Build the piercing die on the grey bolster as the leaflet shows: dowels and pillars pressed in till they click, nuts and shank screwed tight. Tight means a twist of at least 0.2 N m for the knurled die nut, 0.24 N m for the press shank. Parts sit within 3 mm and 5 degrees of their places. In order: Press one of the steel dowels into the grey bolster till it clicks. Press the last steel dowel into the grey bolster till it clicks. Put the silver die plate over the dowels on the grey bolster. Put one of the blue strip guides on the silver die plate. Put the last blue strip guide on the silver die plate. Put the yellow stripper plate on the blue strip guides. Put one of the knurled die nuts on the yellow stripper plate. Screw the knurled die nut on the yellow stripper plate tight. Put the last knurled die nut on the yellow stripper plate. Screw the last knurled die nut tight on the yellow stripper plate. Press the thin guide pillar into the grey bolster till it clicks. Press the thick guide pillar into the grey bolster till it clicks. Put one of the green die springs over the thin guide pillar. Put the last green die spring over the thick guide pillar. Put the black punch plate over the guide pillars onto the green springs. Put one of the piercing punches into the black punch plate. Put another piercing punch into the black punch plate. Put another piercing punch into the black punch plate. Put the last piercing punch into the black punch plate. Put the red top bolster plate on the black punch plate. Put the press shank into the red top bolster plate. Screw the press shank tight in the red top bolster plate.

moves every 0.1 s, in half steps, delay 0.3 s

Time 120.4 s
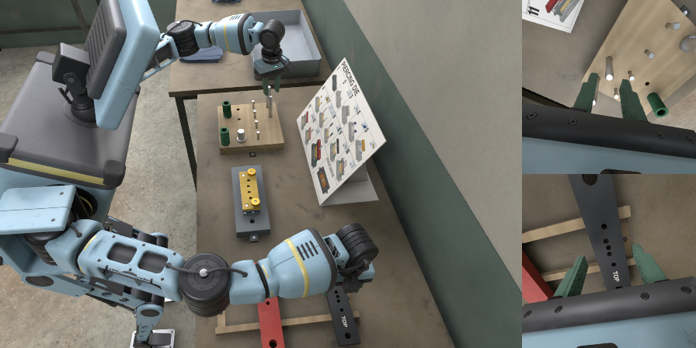C548 R545719346500600500599500510066e471663326 L505696523501600500410501456031e431653541

L498542501
L500532500
L500520500
hold
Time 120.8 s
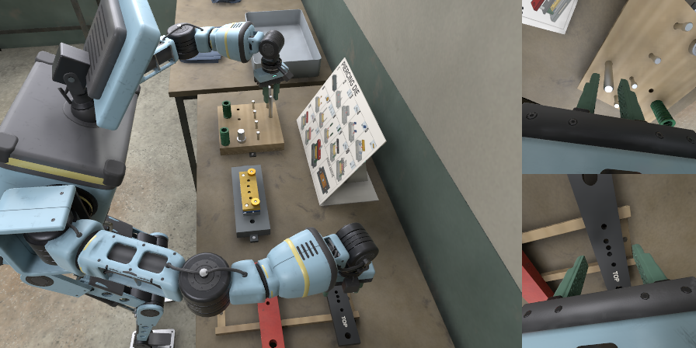C548 R545718346500600500599500510066e471663326 L505705523501600500410501456028e430656542

hold
hold
L500500500499500498472
hold
L500500500500500500500
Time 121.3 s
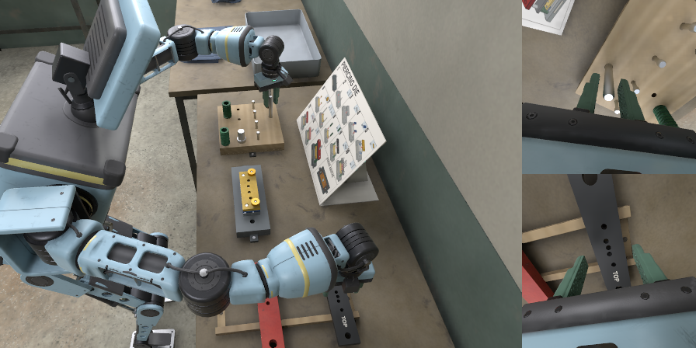C548 R545719346500600500599500510066e471663326 L505709523501600500410501456028e430657542

hold
L500490500
L500472500
L500452500
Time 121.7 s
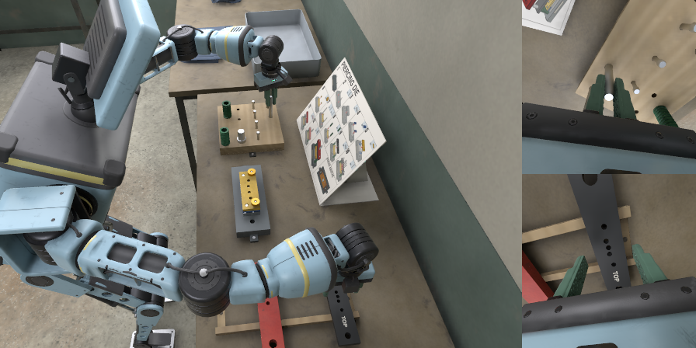C548 R545719346500600500599500510066e471663326 L505709523501600500410501456013e430657543

L500438497
L497428481500496500500
L494420453500488500500
L491428421500480500500e517462483
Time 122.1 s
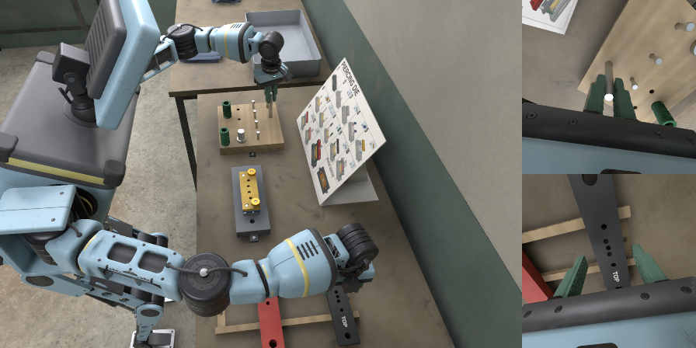C548 R545719346500600500599500510066e471663326 L505704523501600500410501456013e430656542

L488454393500474500500
L485480379500468500500
L484490375498466501500
L485492374498462501500e538488455
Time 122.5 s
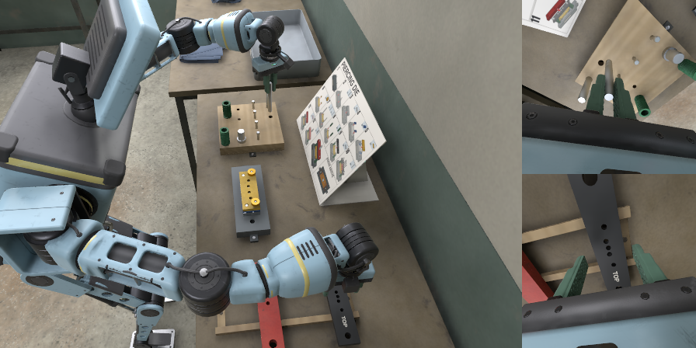C548 R545719346500600500599500510066e471663326 L504688514502600500414501449013e432649540

L485492374500460500500e540482451
L484492372500458500500e539482447
L484494372498458501500e541486440
L484494372498458501500e543486430
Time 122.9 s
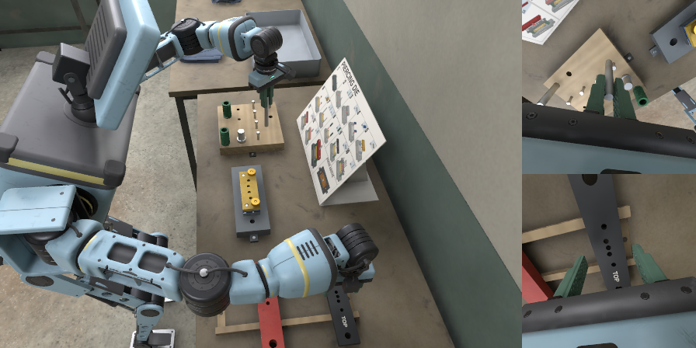C548 R545719346500600500599500510066e471663326 L500685487501600500430501429013e439646532

L486490375500458500500e539484425
L484492375499458498500e537482419
L482492374499458498500e533480412
L485492374500460500500e529484405
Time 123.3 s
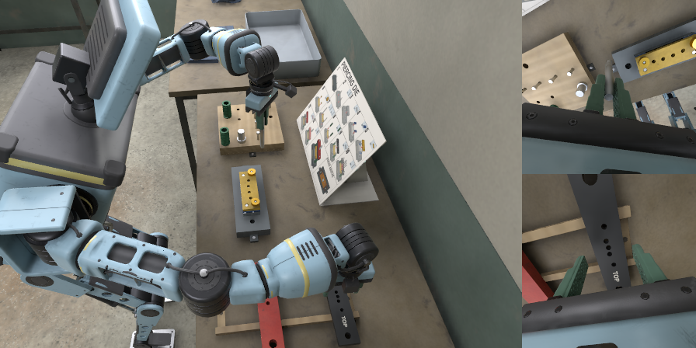C548 R545719346500600500599500510066e471663326 L496684460501600500455500411013e448643519

L485492374498462501500e524484398
L485500377497466500500
L486516381499470498500
L487540401500476500500
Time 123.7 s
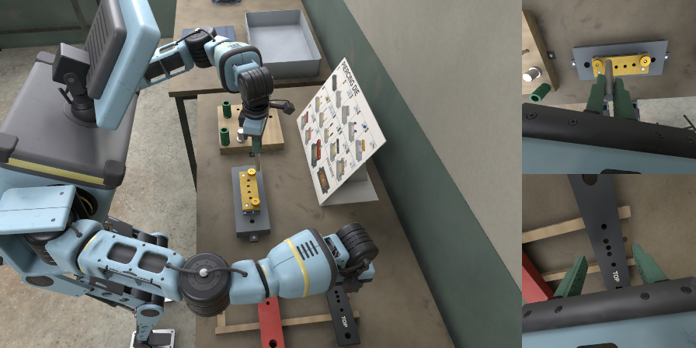C548 R545718346500600500599500510066e471663326 L493682433501600500484500401013e455639500

L491568437500482500500
L497578471499488498500e509536482
L499570493e506528498
L500546500
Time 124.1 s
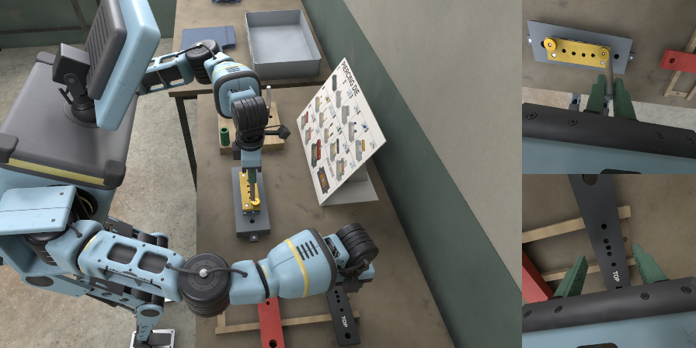C548 R545719346500600500599500510066e471663326 L489686408501600500506500400013e458639479

L500520500
hold
hold
hold
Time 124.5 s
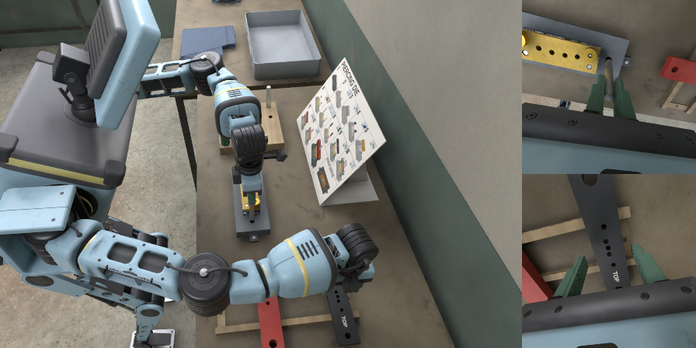C548 R545719347500600500599500510066e471663326 L489700404501600499511499401013e460646476

L498506501
L500514503
L501516502
L500516500
L500518500
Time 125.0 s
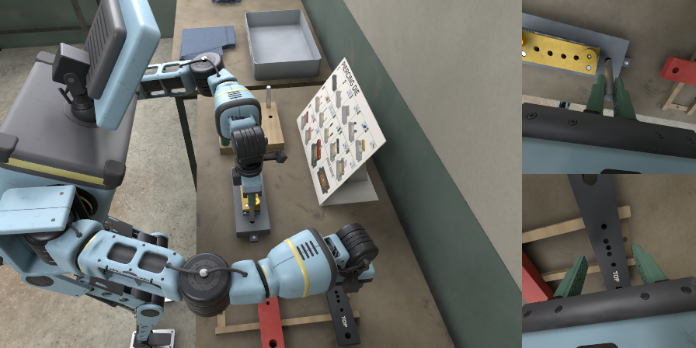C548 R545719346500600500599500510066e471663326 L489701404501600499511499401013e460646477

L500520500
L500520500
L500518500
L500516500
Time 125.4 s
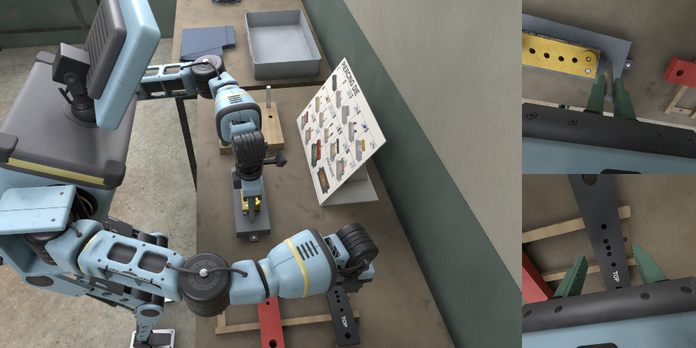C548 R545719346500600500599500510066e471663326 L489705404501600499511499401013e460649477

L500518500
L500524500
L500530500501500502500
L500534500
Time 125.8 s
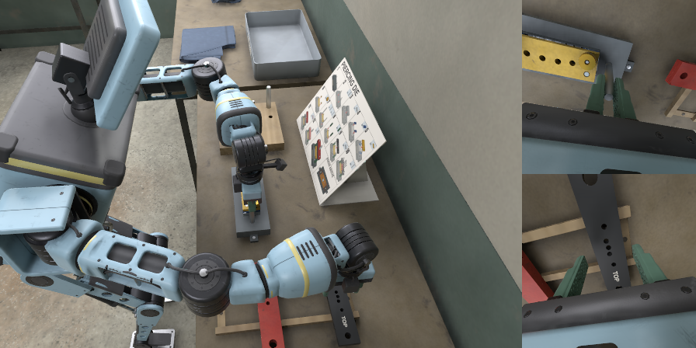C548 R545718346500600500599500510066e471663326 L489708404501600499511499401013e460650477

L500536500
hold
hold
L500526500
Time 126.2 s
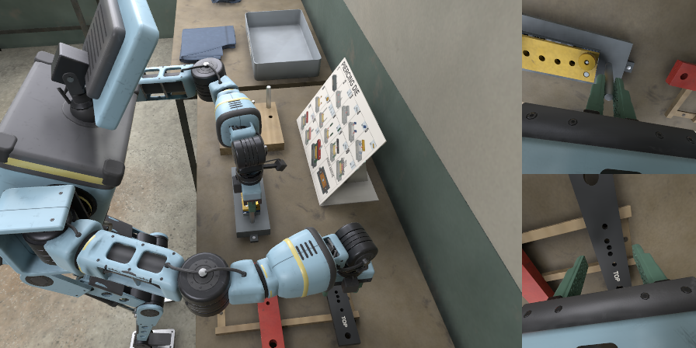C548 R545718346500600500599500510066e471663326 L489708404502600499511499401013e460651476

L500518500
L500516500
hold
hold
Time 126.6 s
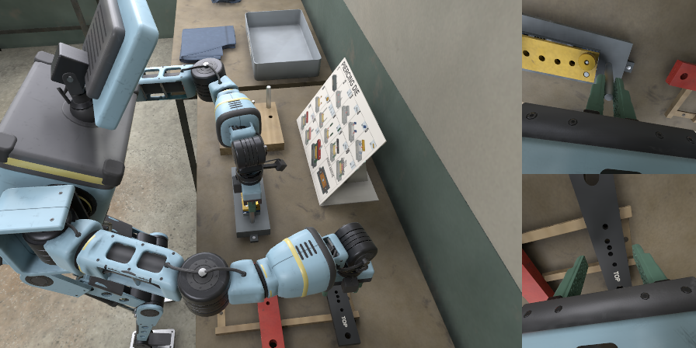C548 R545718347500600500599500510066e471663326 L489708404502600499511499401013e460651476

hold
L500508500501500502519
L500498500
L500468500e497478500
L500438506e495464504
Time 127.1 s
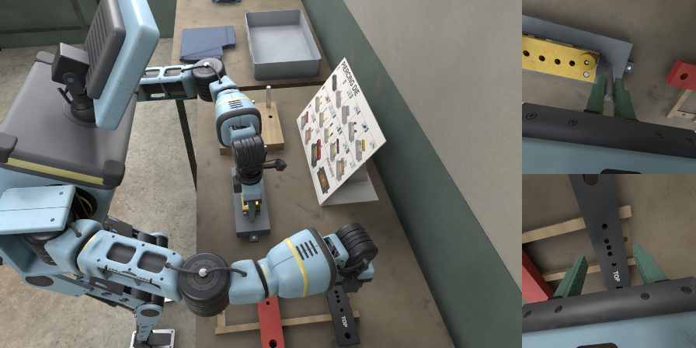C548 R545718346500600500599500510066e471663326 L489708404501600499511499401013e460651477

L502416524e494456524
L505410553e489452546
L509438589e486466580
L511474616
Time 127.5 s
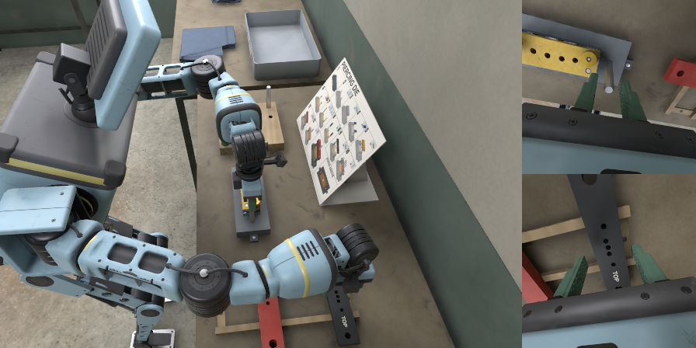C548 R545718346500600500599500510066e471663326 L489702404501600500511500401032e460647477

L513496630
L513502633
L513502630e464506603
L512502629e461506593
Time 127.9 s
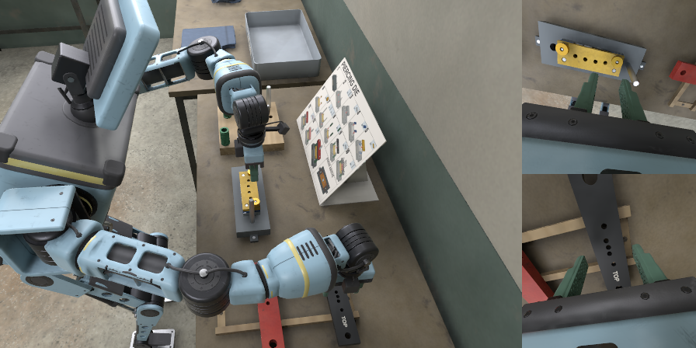C548 R545718346500600500599500510066e471663326 L491689422501600500511500401032e457640492

L513502630e455510590
L513504633e453510581
L513502630e450510577
L513506630e452516567
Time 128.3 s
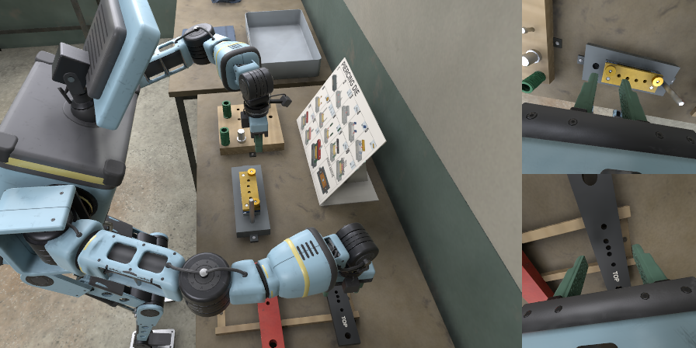C548 R545719346500600500599500510066e471663326 L494689450501600500511500401032e450642514

L515500629500500500500e451506557
L510506630
L512500632
L513500630
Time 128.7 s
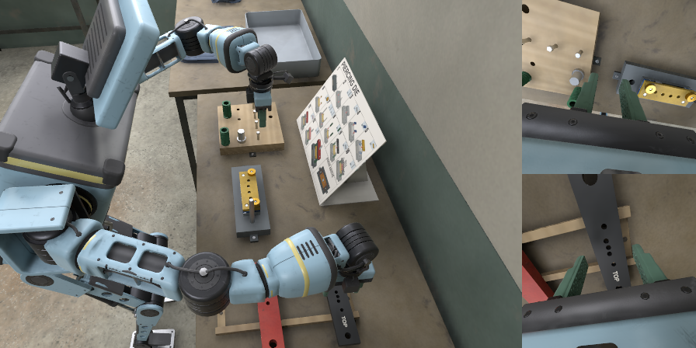C548 R545718346501600500599499510066e471662326 L497689478502600500511500401032e440645531

L513504630
L513504627e474504522
L511506616e482502515
L510510602e489504512
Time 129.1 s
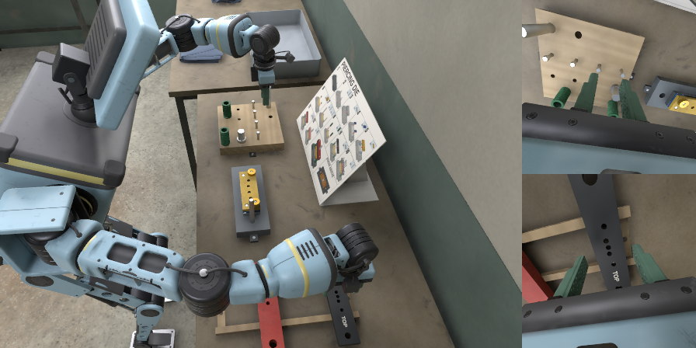C548 R545718346500600500599500510066e471663326 L500690506501600500511500401032e431648540

L506524576e495508507
L506528547
L502522521
hold
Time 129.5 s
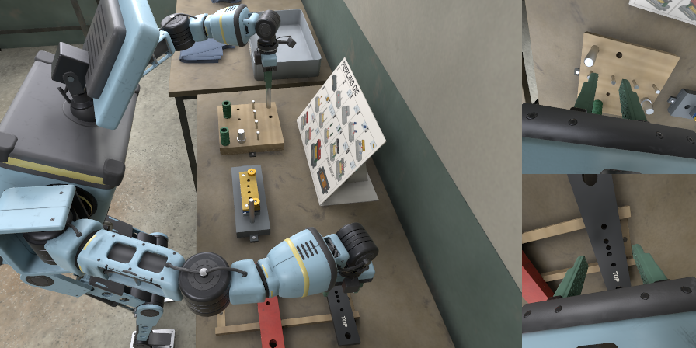C548 R545719346500600500599500510066e471663326 L503692532501600500511500401032e427649544

hold
hold
L502518499
L503536500
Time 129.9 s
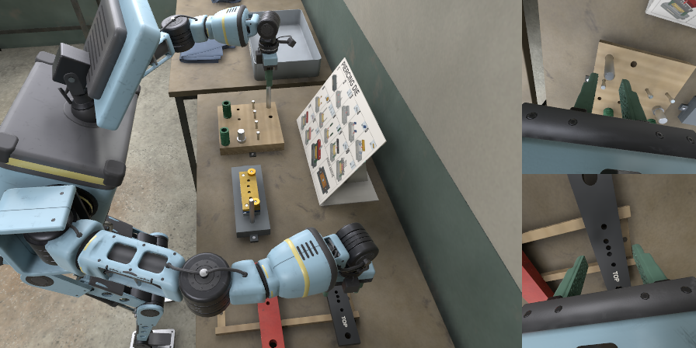C548 R545719346500600500599500510066e471663326 L503696538501600500511500401032e426650545

L501546502
L501544502
L500542500
L500534500
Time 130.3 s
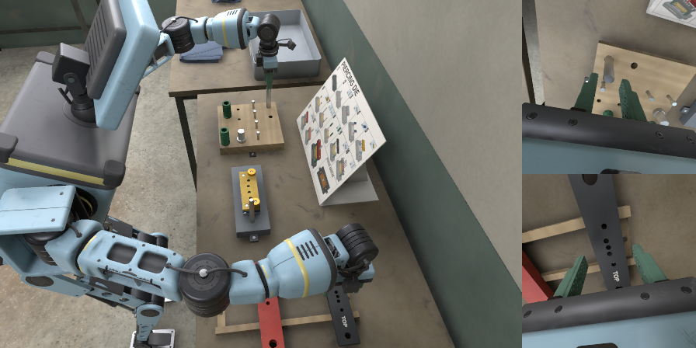C548 R545719346500600500599500510066e471663326 L503699538501600500511500401032e426652545

L500520500
hold
hold
hold
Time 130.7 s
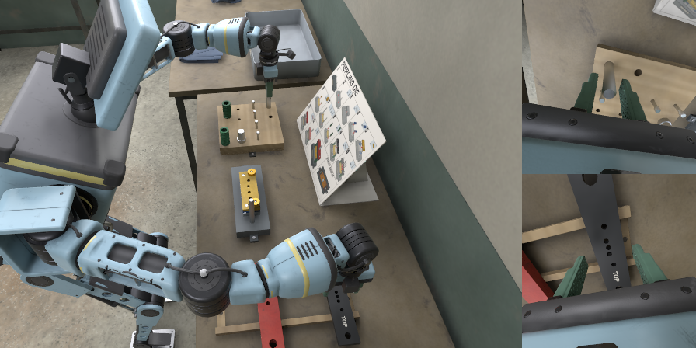C548 R545719346500600500599500510066e471663326 L504708538501600500511500401032e426656545

L500500500500500500468
hold
hold
hold
L500490500
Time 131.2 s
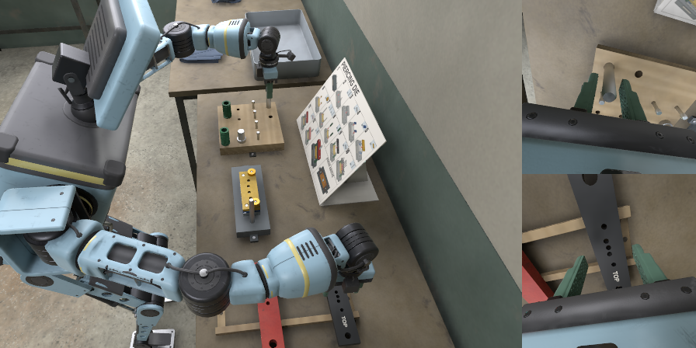C548 R545719346500600500599500510066e471663326 L504709538501600500511500401027e426656545

L500472500
L500450497
L499436496e505472496
L495426478e502464496
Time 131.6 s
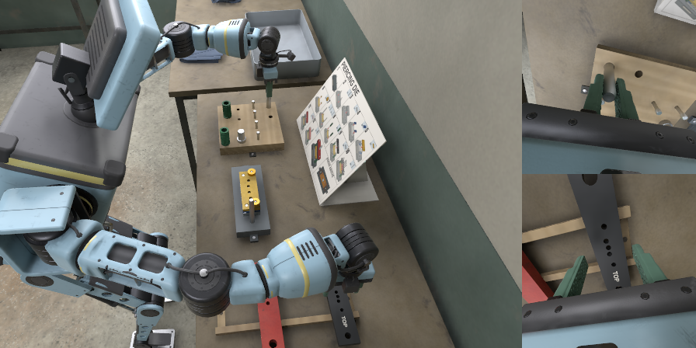C548 R545719346500600500599500510066e471663326 L504709538501600500511500401017e426656545

L489420449e500464494
L483434415e500470494
L478464390
L473488379
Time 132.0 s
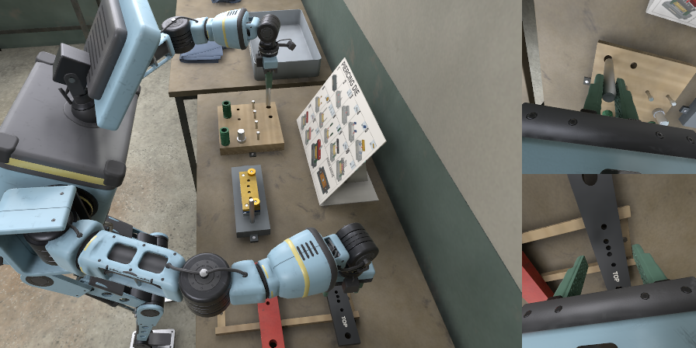C548 R545719346500600500599500510066e471663326 L503696537501600500511500401017e426651545

L472498374
L471502373e524494479
L473502371e529486473
L473500371
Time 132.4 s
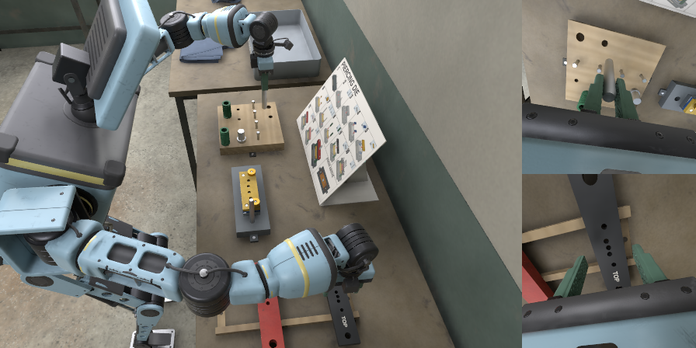C548 R545719346500600500599500510066e471663326 L498687515502600501511501401017e427647543

L473500371
L472504374
L472504374e546490446
L473516384e543494445
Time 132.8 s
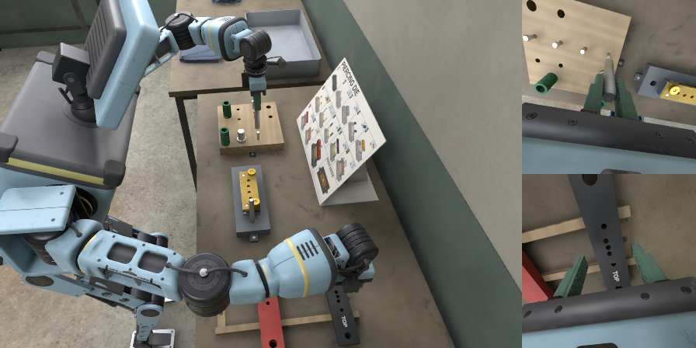C548 R545718346500600500599500510066e471663326 L492687488501600500511500401017e433644537

L480534405e538504449
L487552435e528518466
L493556467e514522483
L497542490
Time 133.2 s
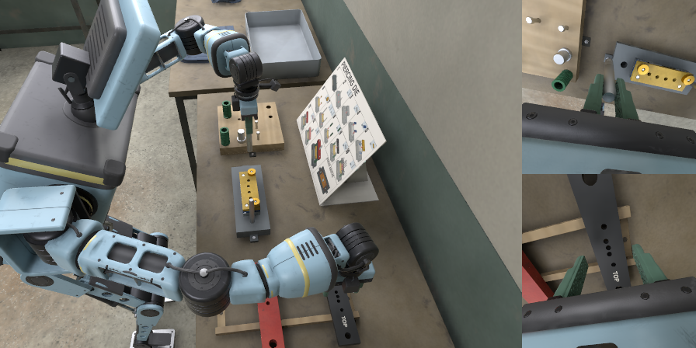C548 R545719346500600500599500510066e471663326 L486689461501600500511500401017e443643526

L499520498
hold
hold
L500504500
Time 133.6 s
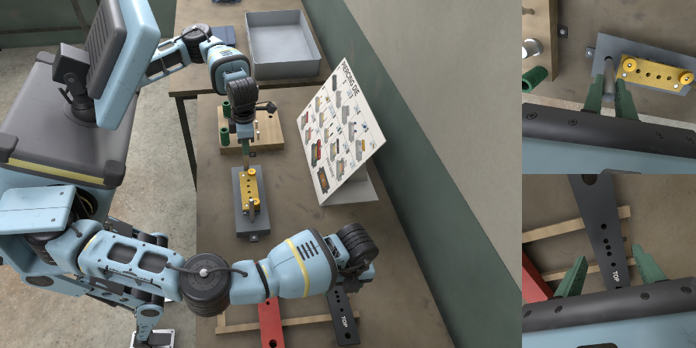C548 R545719346500600500599500510066e471663326 L483700452501600500511500401017e447647521

L500512503
L500516503
L500516500
L500518500
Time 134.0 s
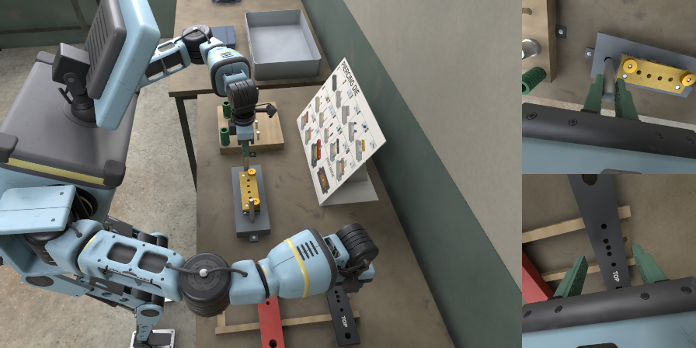C548 R545719346500600500599500510066e471663326 L483701452501600500511500401017e448648521

L500520500
L500518500
L500516500
L500514500
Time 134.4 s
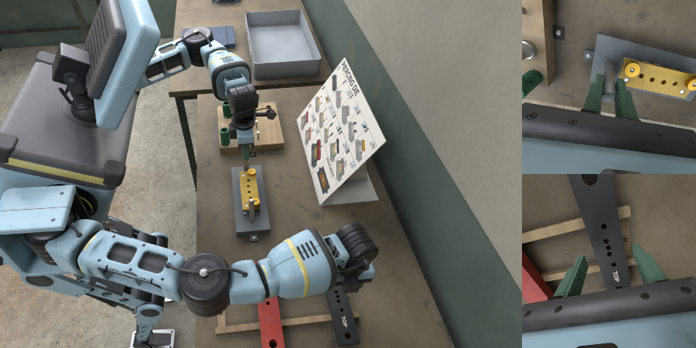C548 R545719346500600500599500510066e471663326 L483706452501600500511500401017e448650521

L500518500
L500524500
L500530500500500500500
L500532500
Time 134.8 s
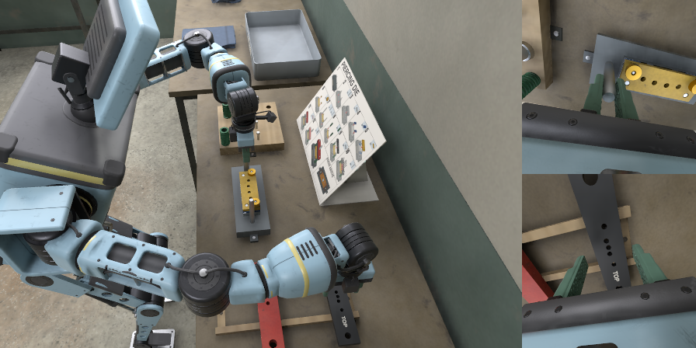C548 R545718346500600500599500510066e471663326 L483708452501600500511500401017e448651521

L500534500
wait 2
L498524501
L498516501
L500514500
hold
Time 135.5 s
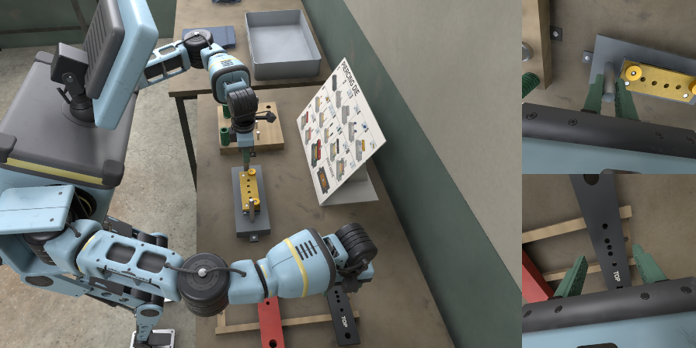C548 R544718346500600500599500510066e471663326 L483708452502600500511499401017e448652521

hold
hold
L500508500500500500528
L500498500
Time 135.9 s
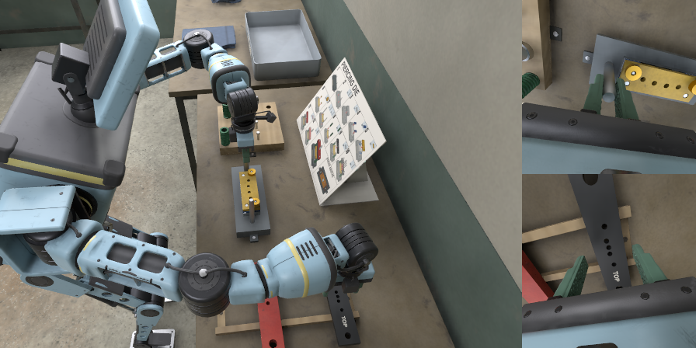C548 R545718346500600500599500510066e471663326 L483708452502600500511499401017e448652522

L500468500e497476500
L497434505
L480420530
L464428562
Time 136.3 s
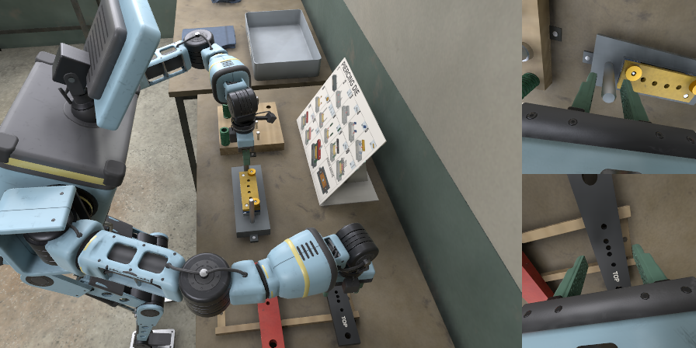C548 R545719346500600500599500510066e471663326 L483708452501600500511499401043e448652522

L447466595
L437510611500500503500e417512591
L438534610
L447538595
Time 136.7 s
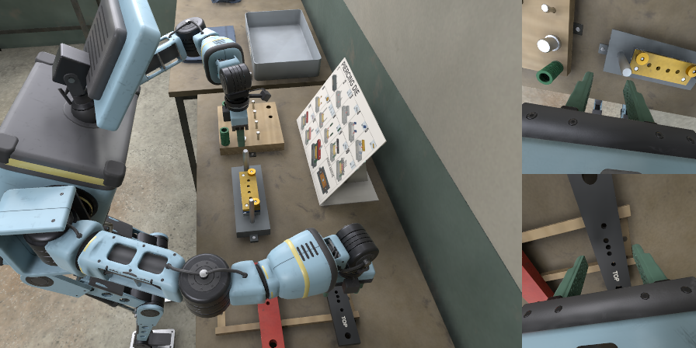C548 R545719346500600500599500510066e471663326 L478692461502600500511499401045e443645527

L460542568
L475542542
L488528520
hold
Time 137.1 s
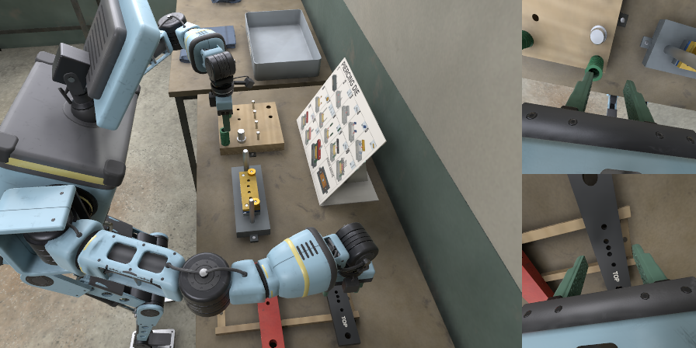C548 R545718346500600500599500510066e471663326 L466699483502600499511499401045e424649546

hold
hold
L500522500
L500546503
L500552503
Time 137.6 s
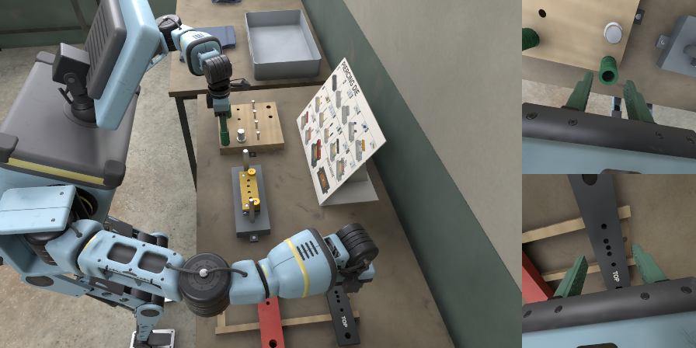C548 R545719346500600500599500510066e471663326 L464704487501600500511499401045e418652550

L500544500e503508497
L499526498e502502499
hold
hold
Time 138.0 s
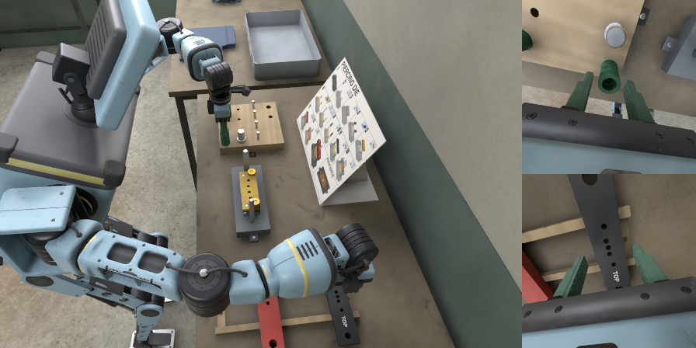C548 R545719346500600500599500510066e471663326 L464711487501600499511499401045e418656550

L501500502
L501500502500500500460
L500500500500500500460
L500500500500500500460
L500500500500500500469
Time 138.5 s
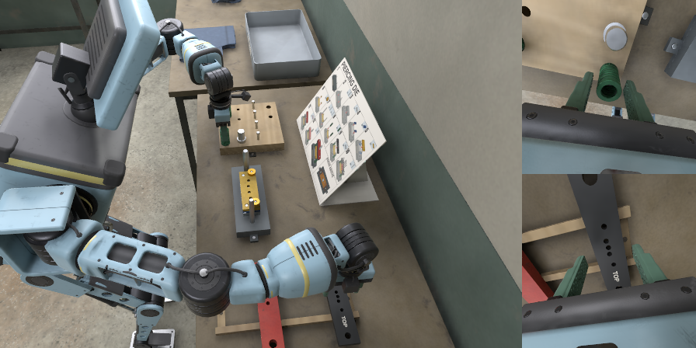C548 R545719346500600500599500510066e471663326 L464714487501600499511499401045e418656550

L500496500
L500470500
L502438496
L506410479500496500500
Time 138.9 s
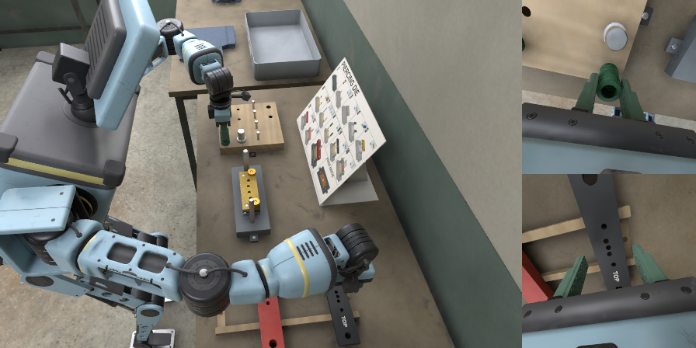C548 R545719346500600500599500510066e471663326 L464714487501600499511499401031e418656550

L512398458500490500500
L522418427500486500500e561450451
L530446399500482500500e580452430
L535470384500478500500
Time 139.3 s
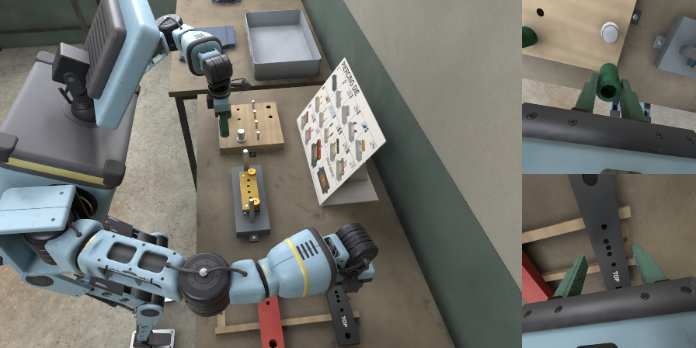C548 R545718347500600500599500510066e471663326 L465700484501600500513499401031e420652549

L539480378500476500500
L539486378500476500500
L537486380499476498500e566476395
L536486378499476498500e555474391
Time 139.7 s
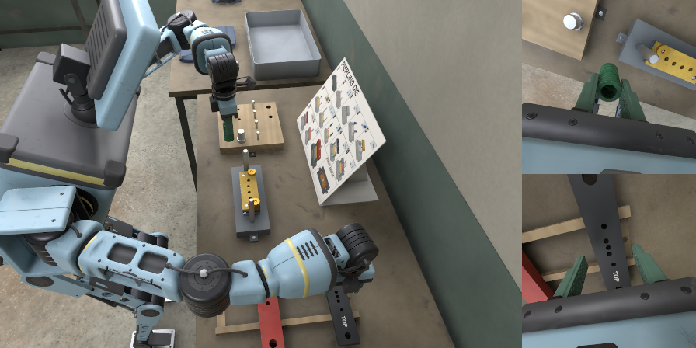C548 R545719346500600500599500510066e471663326 L471689463501600500528500404031e435642535

L537484377499476498500
L539486378499478498500
L537486382499480498500
L535492392499484498500e520492387
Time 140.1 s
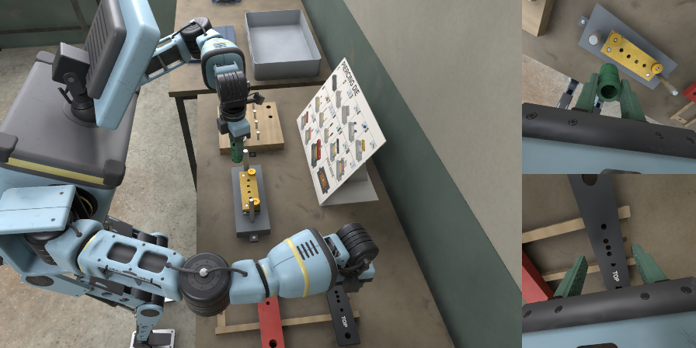C548 R545718346500600500599500510066e471663326 L479686437500600500544500410031e450637512

L529498405499488498500e510494400
L523512431499492498500
L516524457499494498500
L509520482
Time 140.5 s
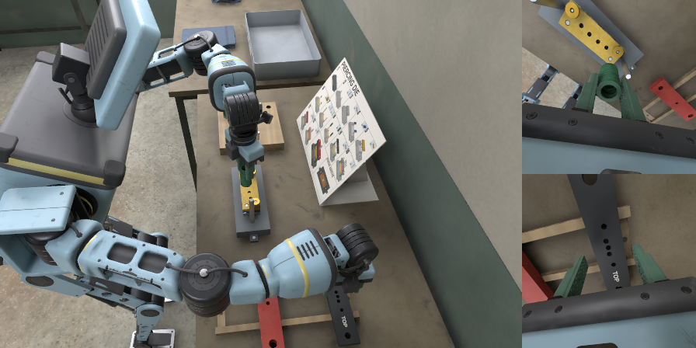C548 R545719346500600500599500510066e471663326 L486684412500600500556500417031e457635486

hold
L501498502500500500500
hold
hold
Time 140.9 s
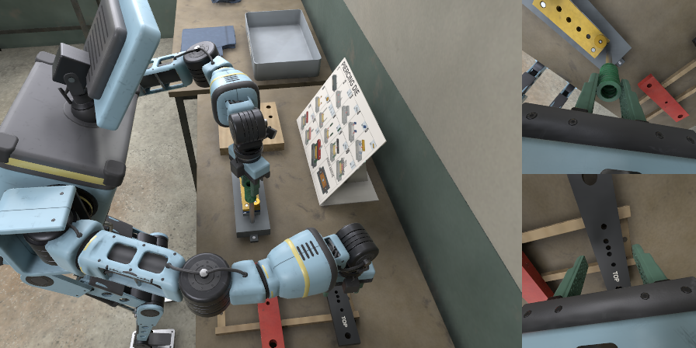C548 R545719346500600500599500510066e471663326 L488688404501600500559499419031e458637475

L501506502
L503514503502500499500
L503522503
L500526500
